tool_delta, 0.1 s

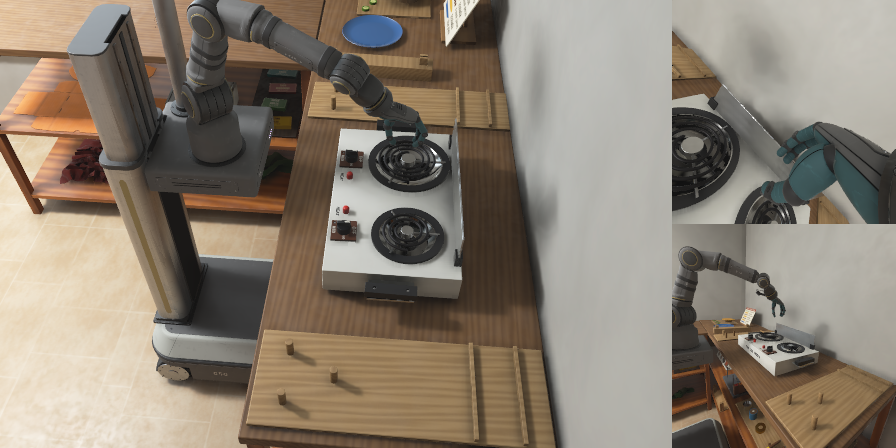R 146 887 1044, 8 100 2, 100 -8 -4, 35, tips 13 15 104, 18 63 105, 4 63 105. Base. Camera 1140, 0 74 67, 100 0 0

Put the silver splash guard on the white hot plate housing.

done
